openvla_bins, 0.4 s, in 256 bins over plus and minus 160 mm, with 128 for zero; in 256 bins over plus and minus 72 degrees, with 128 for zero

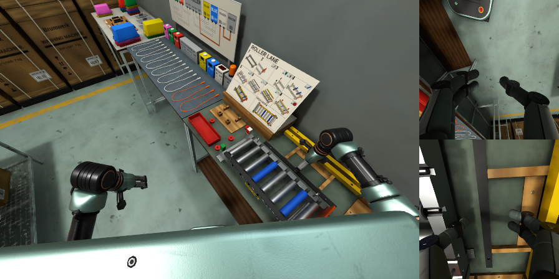R 447 126 739, 0 56 83, 82 -47 32, 65, tips 0 -42 142, 12 41 143, -12 41 143. L -292 182 602, -2 37 93, -97 21 -10, 36, tips 0 27 145, 12 -26 146, -12 -26 147. Base. Camera 731, 0 -56 -83

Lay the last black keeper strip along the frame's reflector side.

128 129 130 128 128 128 133 128 128 128 128 128 128 128 128 128 128 128 128 128 128 128 73 128 128 128 128 128 128 128 128 128 128 128 128
